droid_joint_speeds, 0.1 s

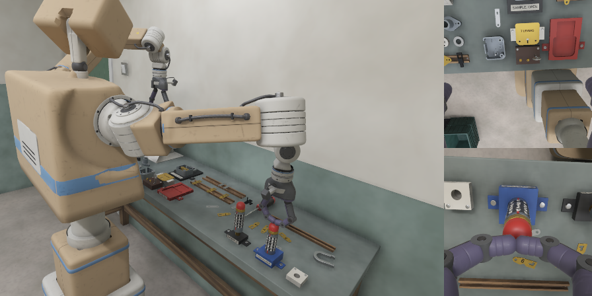R joints 115 62 -122 101 -78 9 36, 360 -449 122, 0 0 -100, -1 100 0, 0, tips 0 -9 130, 0 4 130. L joints 136 17 -115 87 -84 43 -118, 399 204 327, 0 0 -100, 0 -100 0, 126, tips 0 75 146, 0 -74 147. Torso joints 551. Base. Camera -252 -782 569, 70 64 -32, 69 -72 7

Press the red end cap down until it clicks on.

[-0.07, 0.00, -0.01, -0.01, 0.06, -0.04, -0.01, 1.00, 0.000, 0.000, 0.000, 0.000, 0.000, 0.000, 0.00, -0.02, -0.01, -0.02, 0.00, 0.01, -0.01, 0.00, 0.000, 0.000, 0.000, 0.000, 0.000, 0.000, 0.000, 0.000, 0.000, 0.00]
